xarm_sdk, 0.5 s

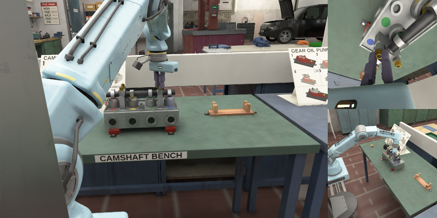R 666 -189 177, 0 0 -100, 62 78 0, 12. Base. Camera -208 -170 395, 94 -4 -34, -5 -100 -2
arm.set_servo_cartesian([666.1, -188.7, 177.1, -179.9, 0.1, 141.4])
arm.set_gripper_position(137)
base.move(0.0, 0.0, 0.0)

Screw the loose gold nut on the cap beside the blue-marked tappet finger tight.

arm.set_servo_cartesian([669.1, -194.1, 177.0, -179.9, 0.2, 81.8])
arm.set_gripper_position(80)
base.move(0.0, 0.1, 0.0)
